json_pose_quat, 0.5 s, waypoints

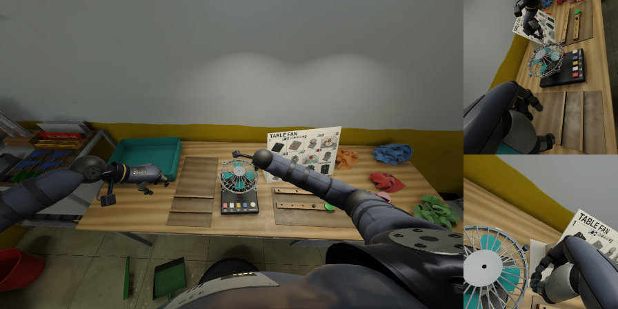R 523 -226 204, -1 0 -100, 89 -46 0, 3, tips 15 34 124, 16 59 125, 7 45 63, -10 43 56, -22 42 51. L 450 200 290, 0 0 -100, -36 93 0, 26, tips 15 -19 125, 15 -75 125, 6 -43 74, -10 -40 66, -22 -39 59. Camera 125 -16 823, 62 -13 -77, -21 -98 0
{"right": {"position": [0.523, -0.226, 0.204], "rotation": [0.001, -0.855, -0.519, 0.003], "gripper": 0.003, "thumb": [0.015, 0.034, 0.124], "index": [0.016, 0.059, 0.125], "middle": [0.007, 0.045, 0.063], "ring": [-0.010, 0.043, 0.056], "little": [-0.022, 0.042, 0.051]}, "left": {"position": [0.450, 0.200, 0.290], "rotation": [0.001, -0.185, 0.983, 0.000], "gripper": 0.026, "thumb": [0.015, -0.019, 0.125], "index": [0.015, -0.075, 0.125], "middle": [0.006, -0.043, 0.074], "ring": [-0.010, -0.040, 0.066], "little": [-0.022, -0.039, 0.059]}}

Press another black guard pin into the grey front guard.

{"right": {"position": [0.623, -0.099, 0.202], "rotation": [0.002, -0.850, -0.527, 0.000], "gripper": 0.000, "thumb": [0.016, 0.047, 0.120], "index": [0.018, 0.046, 0.120], "middle": [0.006, 0.044, 0.064], "ring": [-0.010, 0.044, 0.055], "little": [-0.021, 0.042, 0.051]}, "left": {"index": [0.016, -0.076, 0.125], "little": [-0.021, -0.039, 0.059]}}
